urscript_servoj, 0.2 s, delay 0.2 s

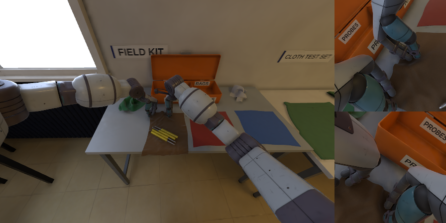R joints 71 16 -47 81 35 -95 41, 775 -13 843, -39 1 -92, 92 1 -39, 5, tips 22 45 153, 30 70 154, 6 71 154. L joints 105 39 -103 89 75 -47 22, 774 116 846, -18 10 -98, -80 56 20, 7, tips 21 -46 153, 29 -74 156, 6 -71 154. Torso joints 482. Base. Head 0 45. Camera 195 0 1448, 71 0 -71, 0 -100 0
servoj([1.2374, 0.2709, -0.8211, 1.4213, 0.6124, -1.6625, 0.7201]) # right
rq_move(244) # right
set_thumb([0.022, 0.045, 0.153]) # right
set_index([0.030, 0.070, 0.154]) # right
set_middle([0.006, 0.071, 0.154]) # right
servoj([1.8324, 0.6816, -1.8041, 1.5618, 1.3167, -0.8275, 0.3805]) # left
rq_move(241) # left
set_thumb([0.021, -0.046, 0.153]) # left
set_index([0.029, -0.074, 0.156]) # left
set_middle([0.006, -0.071, 0.154]) # left
set_torso([0.482])
set_base([0.000, 0.000, 0.0000])
set_head([0.0012, 0.7864])

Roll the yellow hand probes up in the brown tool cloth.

servoj([1.2362, 0.2698, -0.8236, 1.4166, 0.6107, -1.6609, 0.7195]) # right
rq_move(237) # right
set_index([0.030, 0.077, 0.156]) # right
servoj([1.8259, 0.7667, -1.7553, 1.6280, 1.4006, -0.7880, 0.2960]) # left
rq_move(237) # left
set_thumb([0.021, -0.044, 0.153]) # left
set_index([0.029, -0.072, 0.155]) # left
set_middle([0.006, -0.073, 0.154]) # left
